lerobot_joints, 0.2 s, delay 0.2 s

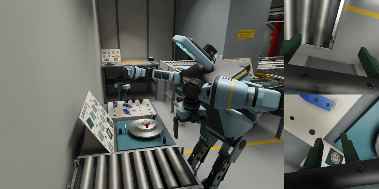R joints 116 58 -81 90 92 -101 -6, 529 -381 138, 0 0 -100, -63 78 1, 34. L joints 151 55 -112 113 -68 91 -50, 438 279 199, 0 0 -100, -97 23 0, 110. Torso joints 429. Base. Camera 886 806 622, -37 -86 -34, -92 40 -1
{"right_j1.pos": 116.4, "right_j2.pos": 57.8, "right_j3.pos": -80.6, "right_j4.pos": 90.0, "right_j5.pos": 91.5, "right_j6.pos": -101.3, "right_j7.pos": -6.5, "right_grip.pos": 31, "left_j1.pos": 150.6, "left_j2.pos": 55.3, "left_j3.pos": -111.6, "left_j4.pos": 112.7, "left_j5.pos": -68.1, "left_j6.pos": 91.2, "left_j7.pos": -49.6, "left_grip.pos": 100, "t1.pos": 429.3, "forward.pos": 0.0, "left.pos": 0.0, "turn_left.pos": 0.0}

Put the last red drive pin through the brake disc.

{"right_j1.pos": 118.1, "right_j2.pos": 60.3, "right_j3.pos": -82.8, "right_j4.pos": 75.4, "right_j5.pos": 89.1, "right_j6.pos": -100.8, "right_j7.pos": -17.0, "right_grip.pos": 31, "left_j1.pos": 150.8, "left_j2.pos": 55.2, "left_j3.pos": -111.5, "left_j4.pos": 112.6, "left_j5.pos": -68.0, "left_j6.pos": 91.3, "left_j7.pos": -49.6, "left_grip.pos": 100, "t1.pos": 428.5, "forward.pos": 0.0, "left.pos": -0.1, "turn_left.pos": 0.0}
